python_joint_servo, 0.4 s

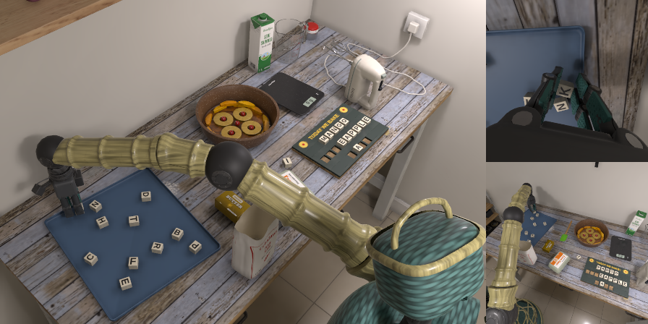R joints 117 -8 17 44 -12 -75 -34, 994 -3 48, -1 1 -100, 79 -61 -1, 27. Torso joints 480. Base. Camera 147 506 1217, 33 -59 -74, -85 -52 4
arm.servo_j([2.051, -0.134, 0.295, 0.763, -0.202, -1.302, -0.598])
arm.gripper.move(0.027)
torso.move(0.480)
base.move(0.000, 0.000, 0.000)

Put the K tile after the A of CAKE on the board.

arm.servo_j([2.211, -0.077, 0.266, 0.984, -0.172, -1.241, -0.479])
arm.gripper.move(0.000)
